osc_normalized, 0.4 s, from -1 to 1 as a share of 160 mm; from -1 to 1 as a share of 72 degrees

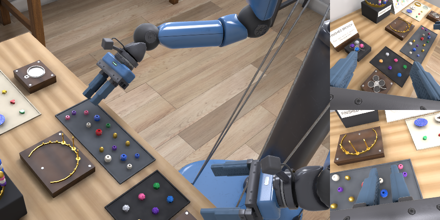R 534 -264 85, 81 16 -56, 19 -98 0, 23. L 492 190 222, 57 -63 -53, -74 -67 0, 94. Base. Camera 858 444 861, -44 -54 -72, -84 53 12

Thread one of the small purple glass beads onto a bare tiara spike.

[0.102, -0.209, -0.230, 0.003, -0.001, -0.031, 0.52, 0.000, 0.000, 0.000, 0.000, 0.000, 0.000, -1.00, 0.000, 0.000, 0.000]
